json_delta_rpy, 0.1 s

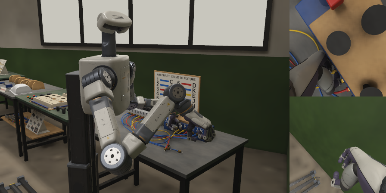R 500 -256 317, 0 0 -100, 100 0 0, 16, tips 17 25 106, 17 69 108, 6 44 74, -10 41 66, -22 40 60. L 369 631 34, 70 -36 -62, 54 -31 78, 0, tips 15 -36 105, 19 -58 108, 7 -45 63, -10 -43 56, -22 -42 51. Base. Camera 479 -1259 728, -19 96 -22, 98 20 0

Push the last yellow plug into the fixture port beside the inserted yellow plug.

{"left": {"position": {"x": -0.8, "y": -0.8, "z": 0.0}}}
